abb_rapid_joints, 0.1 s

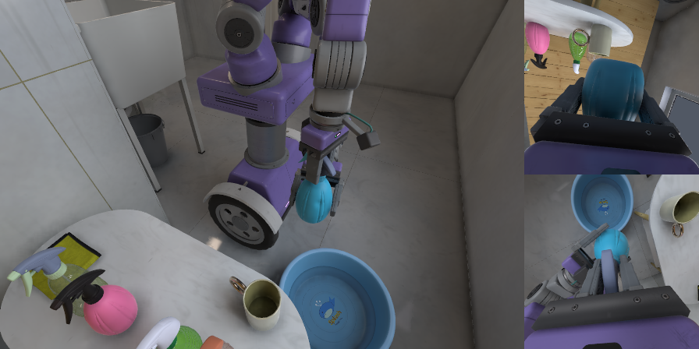R joints -23 39 -65 130 45 26 123, 309 -345 671, 0 0 -100, -28 -96 0, 30. L joints -54 97 -14 91 -31 -69 6, 312 -357 578, 14 -96 -26, 99 14 0, 88. Torso joints 29. Camera 393 -740 1025, -36 64 -68, 88 47 -2
T_ROB_R: MoveAbsJ [-22.6,39.1,-65.0,129.8,45.3,25.8,123.3], vmax, fine, tool0;
T_ROB_R: g_MoveTo 30.5;
T_ROB_L: MoveAbsJ [-53.7,96.9,-14.1,90.6,-30.5,-68.6,6.3], vmax, fine, tool0;
T_ROB_L: g_MoveTo 88.1;
Set_torso [28.7];

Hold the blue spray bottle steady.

T_ROB_R: MoveAbsJ [-22.6,39.0,-64.9,129.8,45.4,25.7,123.2], vmax, fine, tool0;
T_ROB_R: g_MoveTo 0.0;
T_ROB_L: g_MoveTo 82.1;
